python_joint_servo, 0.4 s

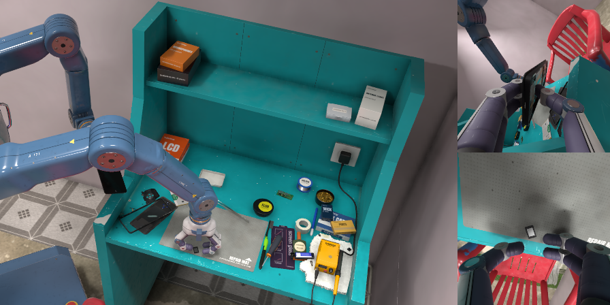R joints 121 23 81 -19 -38 23, 578 -383 21, 0 0 -100, 88 -48 0, 26, tips 0 -22 130, 12 21 131, -12 21 131. L joints 116 -12 116 103 -95 -158, 423 -54 155, 3 -100 -1, -38 0 -93, 0, tips 0 7 145, 12 -6 146, -12 -6 146. Torso joints 658. Camera 145 -1153 1218, 40 62 -67, 87 -48 8
right.servo_j([2.110, 0.409, 1.421, -0.325, -0.662, 0.397])
right.gripper.move(0.026)
right.move_thumb(0.000, -0.022, 0.130)
right.move_index(0.012, 0.021, 0.131)
right.move_middle(-0.012, 0.021, 0.131)
left.servo_j([2.026, -0.217, 2.026, 1.796, -1.658, -2.765])
left.gripper.move(0.000)
left.move_thumb(0.000, 0.007, 0.145)
left.move_index(0.012, -0.006, 0.146)
left.move_middle(-0.012, -0.006, 0.146)
torso.move(0.658)

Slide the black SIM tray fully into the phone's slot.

right.servo_j([2.055, 0.404, 1.397, -0.301, -0.627, 0.377])
right.move_index(0.012, 0.021, 0.130)
right.move_middle(-0.012, 0.021, 0.130)
left.servo_j([2.025, -0.217, 2.026, 1.796, -1.660, -2.765])
left.move_thumb(0.000, -0.011, 0.134)
left.move_index(0.012, 0.009, 0.139)
left.move_middle(-0.012, 0.009, 0.139)
